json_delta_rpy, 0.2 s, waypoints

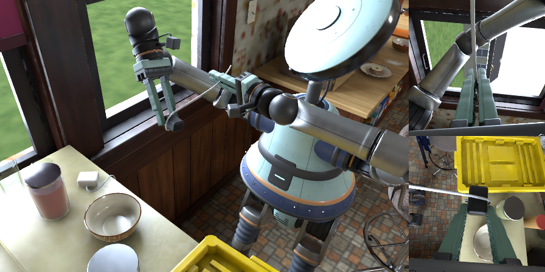R 429 -181 334, 23 58 -78, 97 -7 23, 29. L 249 -190 370, -15 -99 -7, 15 -9 98, 3. Camera 877 298 792, -61 -50 -61, -65 76 3

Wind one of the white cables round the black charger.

{"right": {"position": {"x": -1.2, "y": 0.8, "z": 12.9}, "rotation": {"roll": 0.9, "pitch": 0.7, "yaw": -1.0}, "grip": 0.00}, "left": {"position": {"x": 2.3, "y": 2.1, "z": -65.3}, "rotation": {"roll": 0.0, "pitch": -23.5, "yaw": -5.6}, "grip": 0.08}}
